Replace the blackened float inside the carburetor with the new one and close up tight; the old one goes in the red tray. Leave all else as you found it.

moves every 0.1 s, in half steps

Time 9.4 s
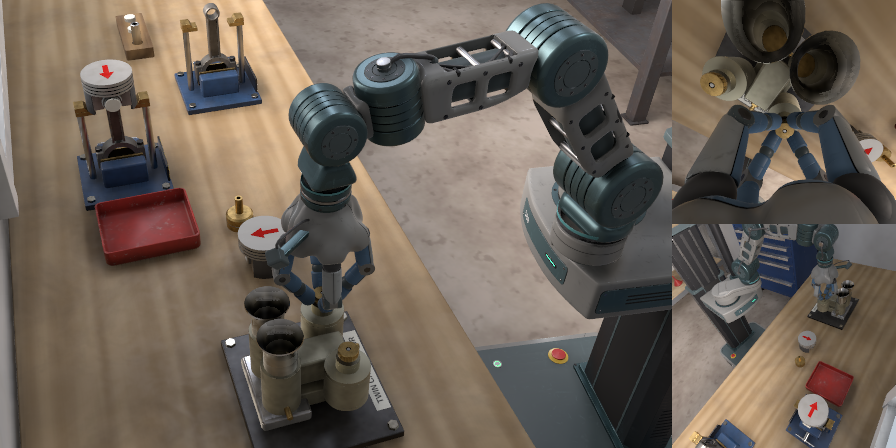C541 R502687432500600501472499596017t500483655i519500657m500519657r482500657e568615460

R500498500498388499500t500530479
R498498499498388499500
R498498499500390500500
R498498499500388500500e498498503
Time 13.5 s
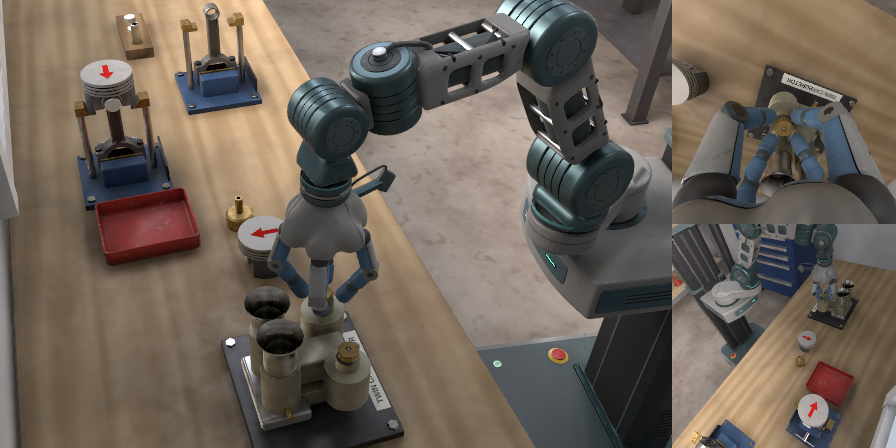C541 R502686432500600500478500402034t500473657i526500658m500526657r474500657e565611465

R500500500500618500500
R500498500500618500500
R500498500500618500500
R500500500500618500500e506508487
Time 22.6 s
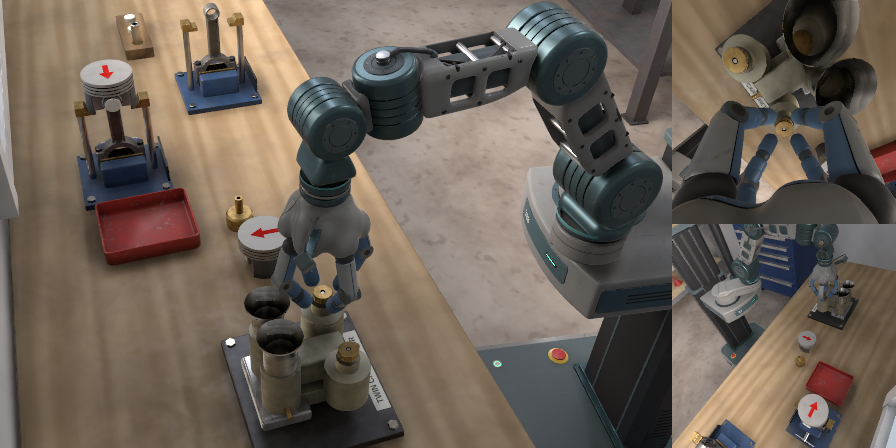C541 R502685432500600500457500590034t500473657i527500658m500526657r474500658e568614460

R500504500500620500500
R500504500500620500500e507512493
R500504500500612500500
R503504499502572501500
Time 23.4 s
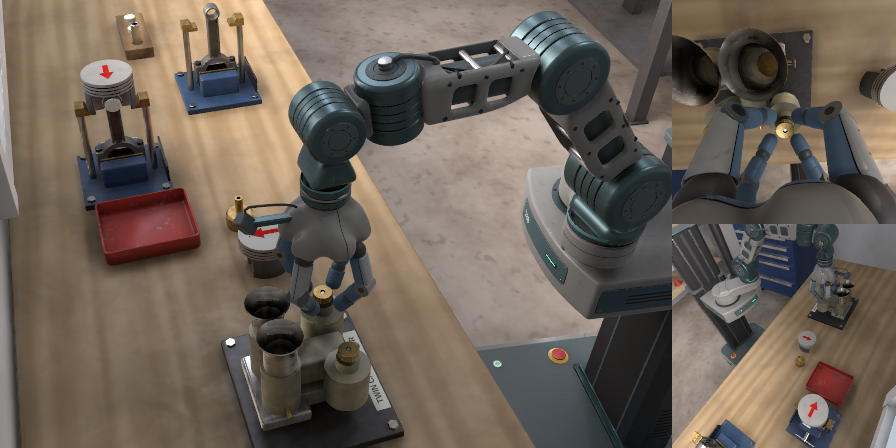C541 R502686432500600500551500586034t500473657i527500658m500526657r474500658e569616458

Rt500505500i495500500m500495500r506500500
hold
Rt500505500i495500500m500495500r506500500
Rt500505500i495500500m500495500r506500500
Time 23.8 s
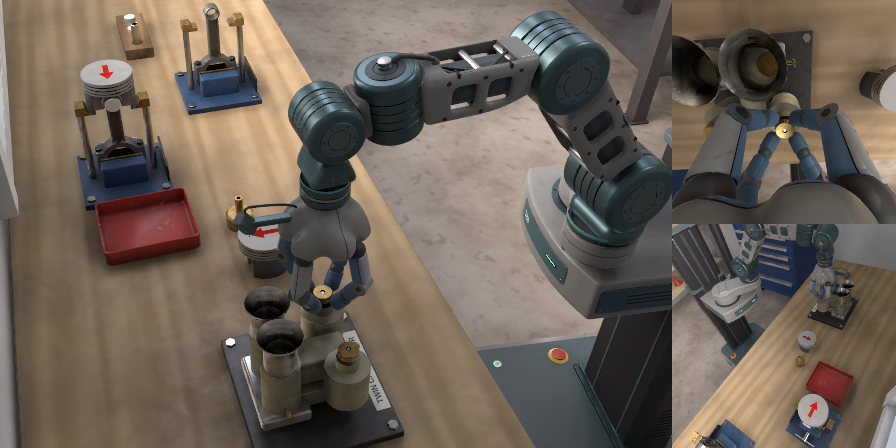C541 R502686432500600500551500586025t500478657i522500658m500522658r479500658e569616458

Rt500505500i495500500m500498500r506500500
Rt500505500i499500499m500500499r501500499
Rt500503498i493500497m500493497r507500496
Rt500508495i484500492m500483492r516500491
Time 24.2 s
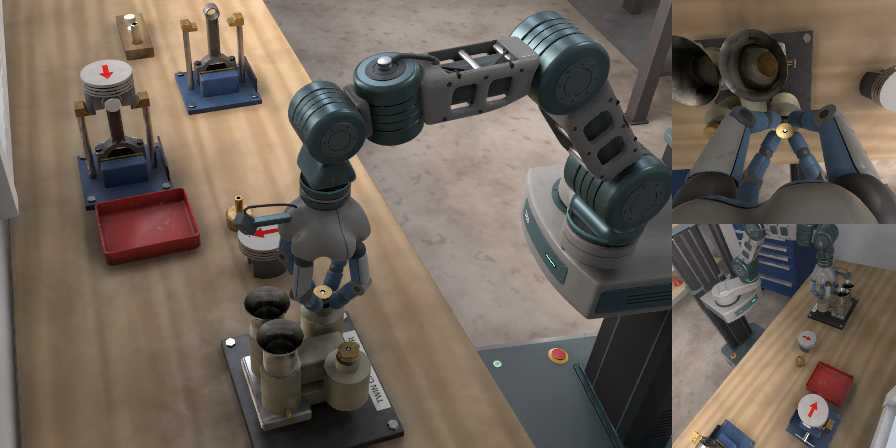C541 R502686432500600500551500586020t500481657i520500658m500521657r481500658e569616458

Rt500514492i476500487m500475487r524500487
Rt500514492i476500486m500475486r525500486
R500500500500492500500
R500498500500454500500m500476487
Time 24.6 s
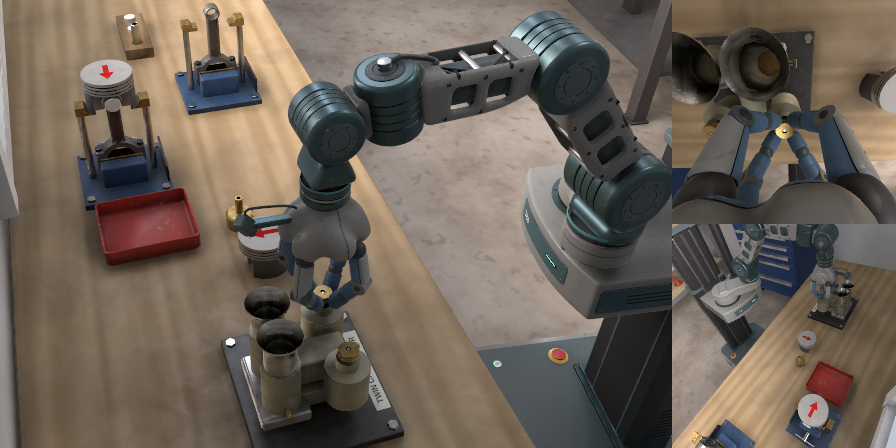C541 R502687432500600500545500589018t500482656i519500657m500520657r482500657e569616458

R500498500500414500500
R500498500500394500500
R499498502499388502500
R499498502499388502500
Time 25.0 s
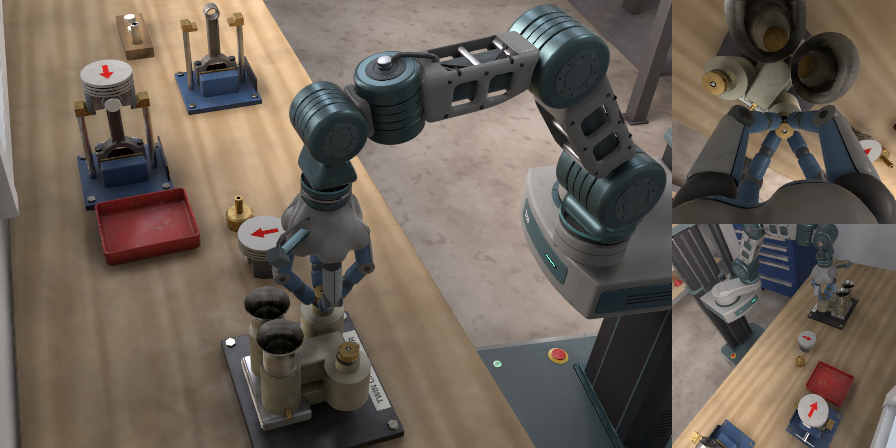C541 R502687432500600500470500596018t500482656i519500657m500519657r482500657e568615459

R500498500500388500500
R498498499501388498500e496500502
R498498499500388500500
R498498499500390500500
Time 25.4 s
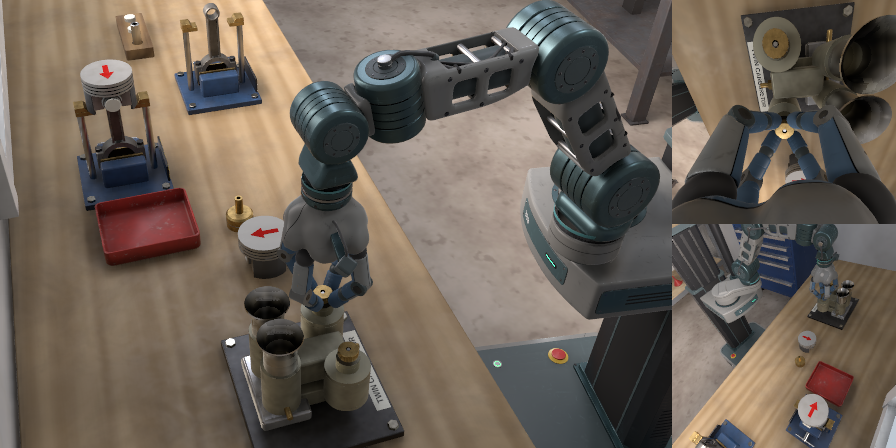C541 R502687432500600500410499544018t500482656i519500657m500519657r482500657e568614460

R498498499500390500500
R498498499500388500500
R498498499500388500500
R498498499500388500500e495498504
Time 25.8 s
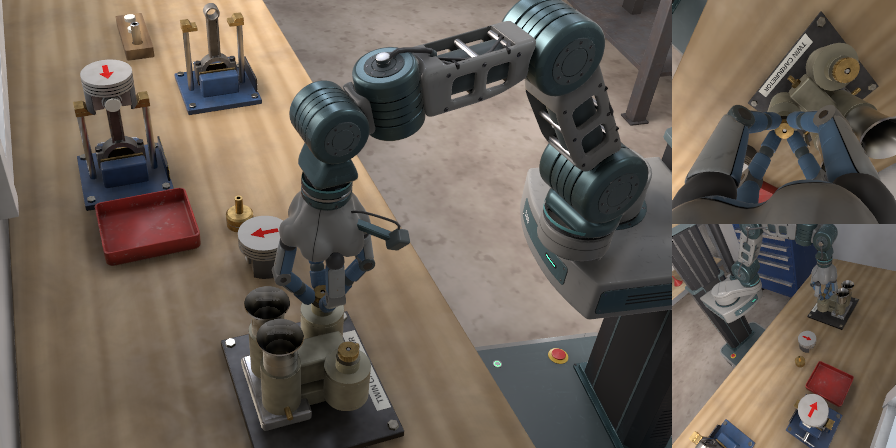C541 R502687432499600500407500464018t500482656i519500657m500519657r482500657e567612462

R499498497500388500500
R499498497500388500500
R499498497501388498500
R499498497501388498500
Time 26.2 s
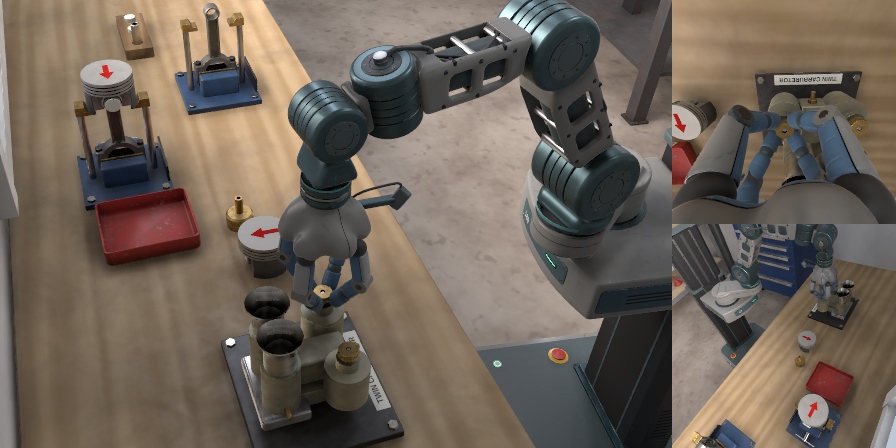C541 R502686432500600500462500407018t500482656i519500657m500519657r482500657e566612464

R501498498500388500500
R501498498500388500500e499496506
R501498498500388500500
R501498498500390500500
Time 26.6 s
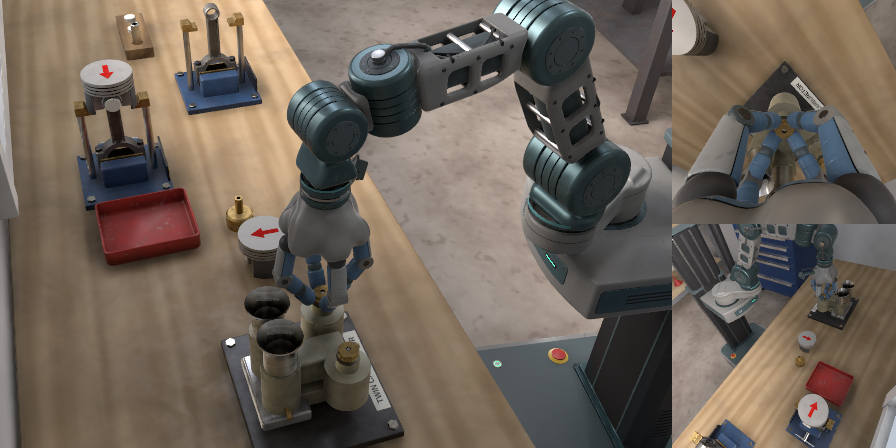C541 R502686432500600500542500409018t500482656i519500657m500519657r482500657e565611466

R501498498500390500500
R501498498500388500500
R501498498500388500500e496498507
R501498498500388500500
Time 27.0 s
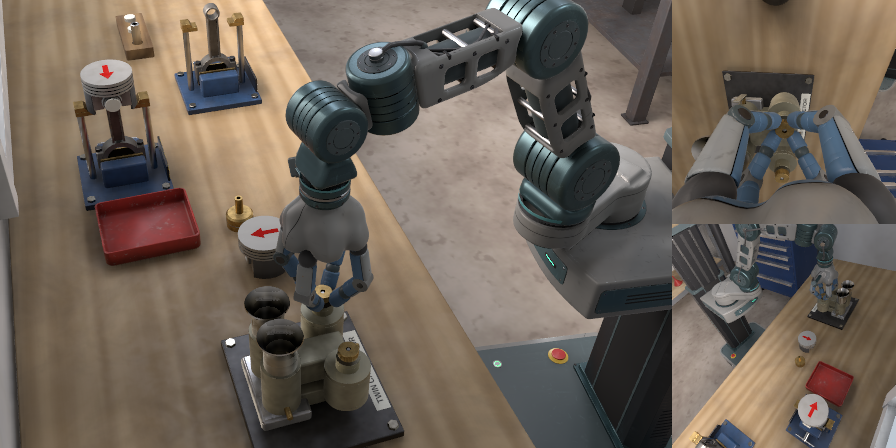C541 R502686432500600500595500468018t500482656i519500657m500519657r482500657e563610468

R503498499500396500500
R502498501500434500500
R502498501500476500500
hold
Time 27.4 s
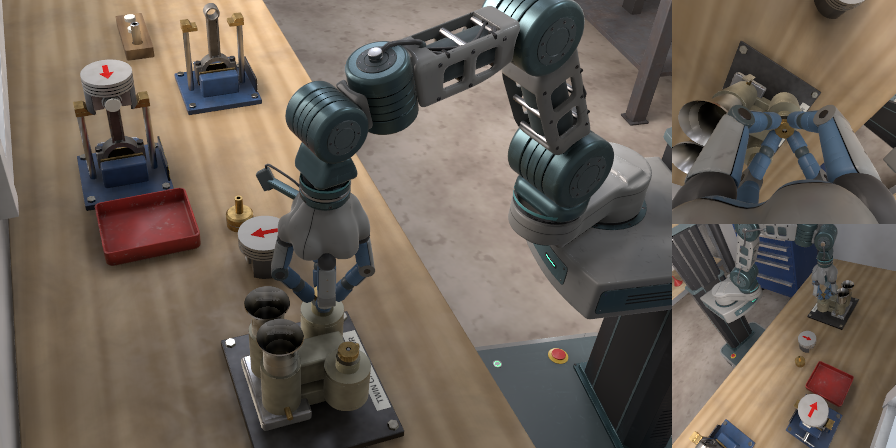C541 R502686432500600500600500508018t500482656i519500657m500519657r482500657e562610469

hold
Rt500507497i488500494m500488494r513500494
R502496501t500499500i501500500m500499500r501500500
R502494501t500498500i502500500m500502500r498500500
R500494500t500496500i504500500m500504500r496500500
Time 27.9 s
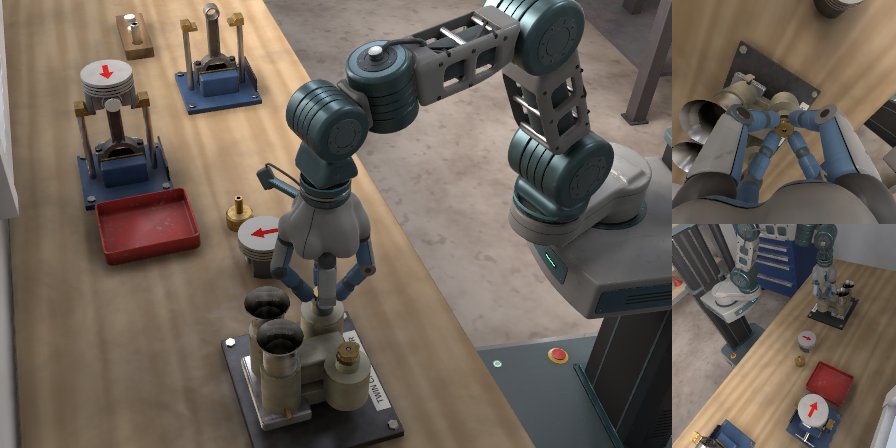C541 R502686432500600500600500508023t500479657i522500658m500521658r480500658e563610470

R500494500t500495499i505500499m500506499r493500499
R500496500500508500500t500494501i505500500m500505500
R500498500500548500500t500497501i503500500
R500498500500594500500
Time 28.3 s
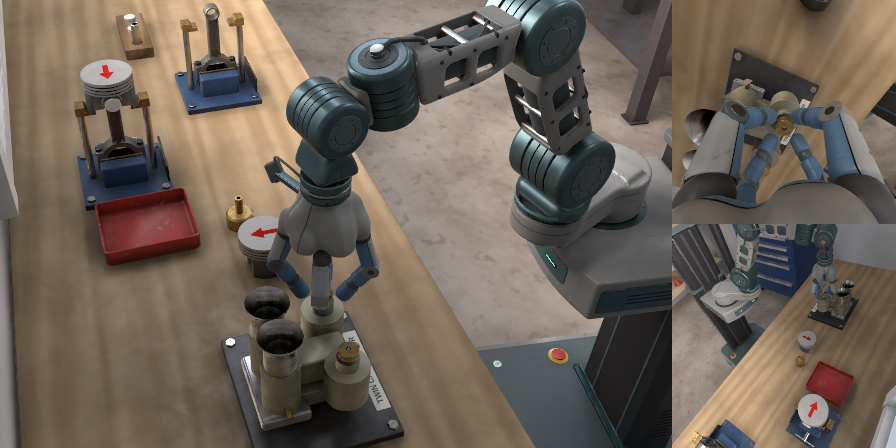C541 R502685432500600500599500484033t500474657i526500657m500526657r474500657e563610469

R500500500500616500500
R500500500500620500500
R500500500500622500500e511504483
R499500502500622500500
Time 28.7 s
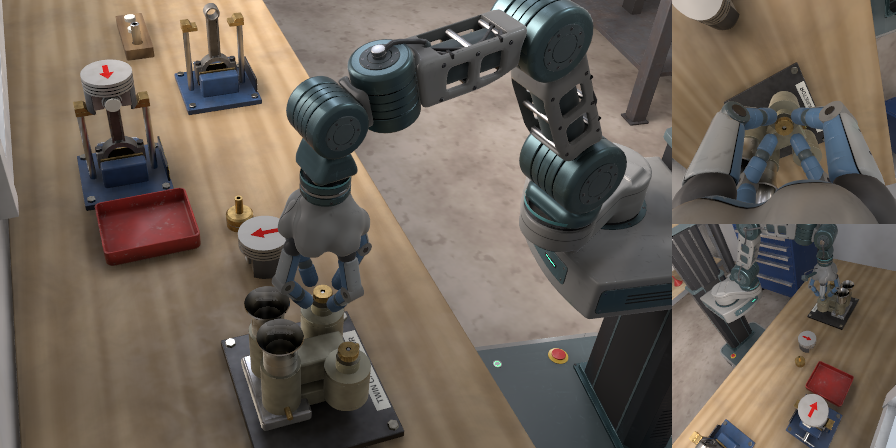C541 R502685432500600500550500413033t500474657i527500657m500526657r473500657e564611467

R502500501500620500500
R500500500500620500500
R500500500500620500500
R500500500500620500500
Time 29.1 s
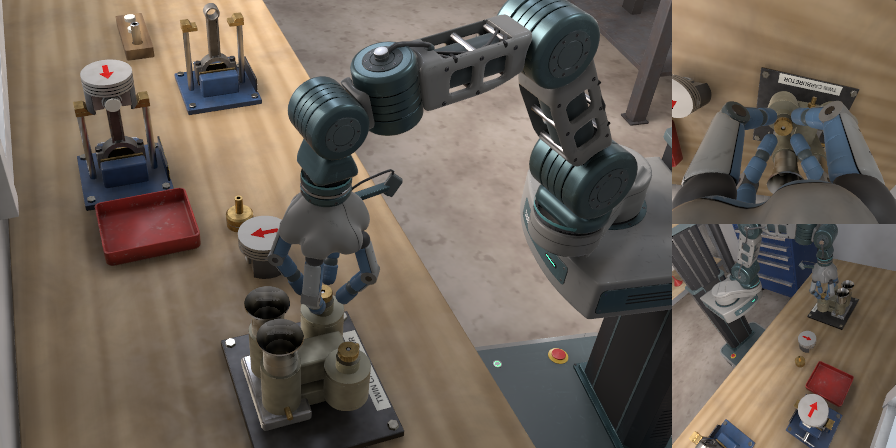C541 R502685432500600500464500407033t500474657i527500657m500526657r473500657e566611464

R500500500500620500500
R499498502500622500500e506508487
R500498500500620500500
R502500501500620500500
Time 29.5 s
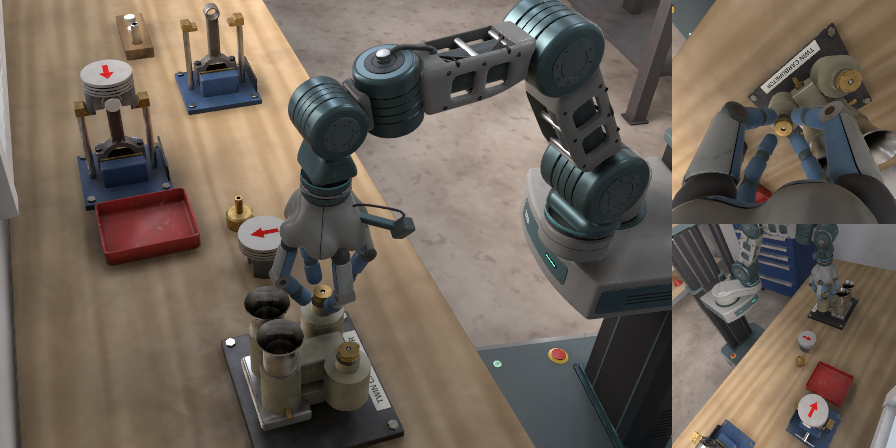C541 R502685432500600500405500469033t500474657i527500657m500526657r473500657e567613462

R500500500500620500500
R500500500499620502500
R500500500499620502500
R500500500500622500500
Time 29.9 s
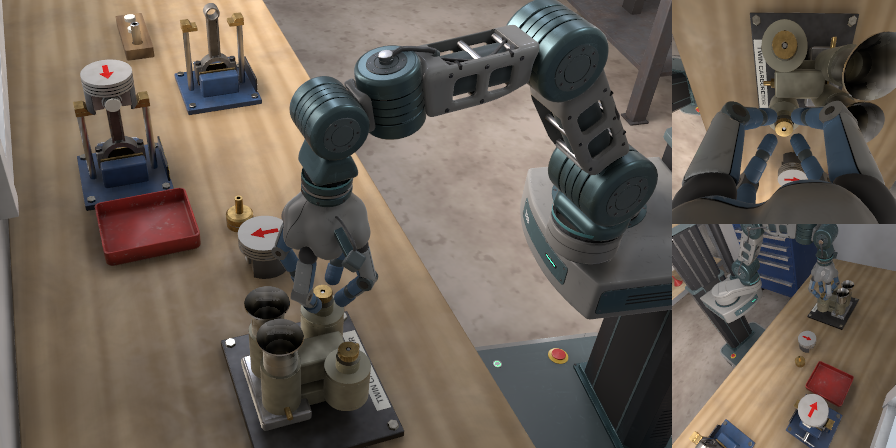C541 R502685432500600500416500554033t500474657i527500657m500526657r473500657e568613461

R499500502498622499500
R500500500499620502500
R500502500500620500500e506510490
R500504500500620500500
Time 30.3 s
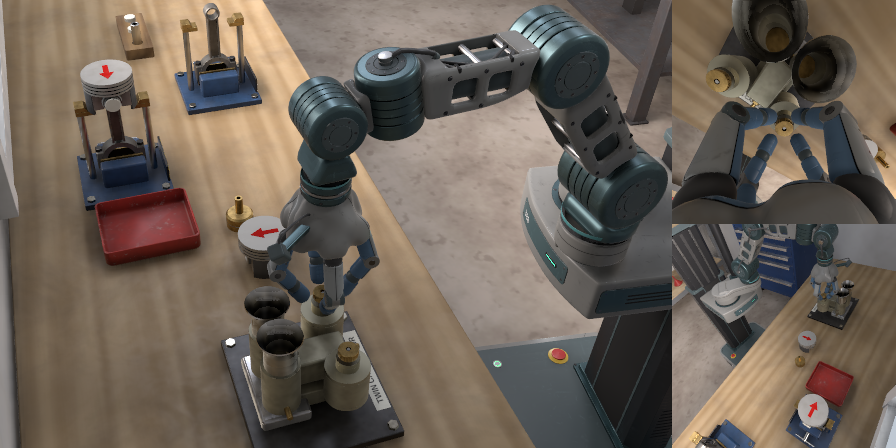C541 R502685432500600500489500599033t500474657i527500657m500526657r473500657e568615459

R500506500500620500500
R500506500500614500500
R500504500500572500500
R500500500500526500500
